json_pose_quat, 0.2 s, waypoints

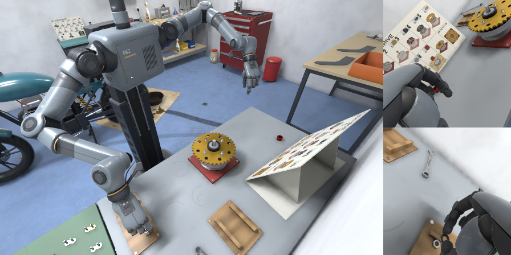R 552 -431 51, 1 -1 -100, 97 -24 1, 2, tips 17 32 107, 25 57 109, 6 45 65, -13 42 58. L 517 347 184, 0 0 -100, -76 65 0, 36, tips 17 -10 124, 27 -82 125, 6 -44 75, -13 -40 67. Base. Camera 851 -485 668, -51 56 -66, 77 63 -6
{"right": {"position": [0.552, -0.431, 0.051], "rotation": [0.005, 0.789, 0.615, 0.000], "gripper": 0.002, "thumb": [0.017, 0.032, 0.107], "index": [0.025, 0.057, 0.109], "middle": [0.006, 0.045, 0.065], "ring": [-0.013, 0.042, 0.058]}, "left": {"position": [0.517, 0.347, 0.184], "rotation": [0.002, 0.419, -0.908, 0.001], "gripper": 0.036, "thumb": [0.017, -0.010, 0.124], "index": [0.027, -0.082, 0.125], "middle": [0.006, -0.044, 0.075], "ring": [-0.013, -0.040, 0.067]}, "base": [0.000, 0.000, 0.000]}

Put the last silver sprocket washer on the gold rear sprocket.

{"right": {"position": [0.550, -0.400, 0.059], "rotation": [0.005, 0.738, 0.675, 0.000], "gripper": 0.000, "thumb": [0.018, 0.036, 0.106], "index": [0.025, 0.053, 0.108]}, "left": {"thumb": [0.016, -0.010, 0.124], "index": [0.026, -0.082, 0.125]}}
